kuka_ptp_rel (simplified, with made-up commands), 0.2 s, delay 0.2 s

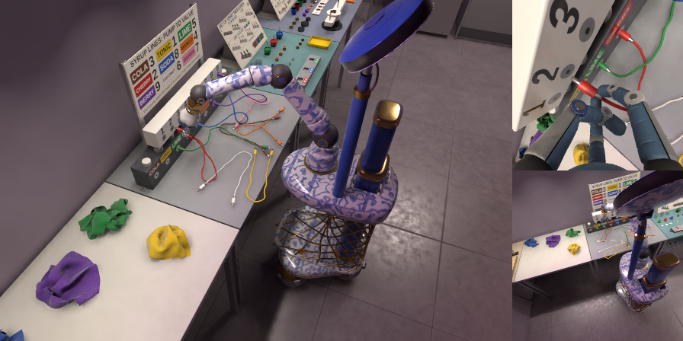R joints -2 33 29 76 -31 53 -144, 655 191 1043, 42 2 -91, -90 -3 -42, 17, tips 0 28 100, 10 3 145, -10 3 145. Torso joints 497. Base. Camera -143 1226 2169, 27 -62 -74, -92 -39 -1

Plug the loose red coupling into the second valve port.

PTP_REL {A1 -0.08, A2 0.42, A3 0.00, A4 -0.52, A5 0.00, A6 0.29, A7 -0.26}
GRIP(1.8)
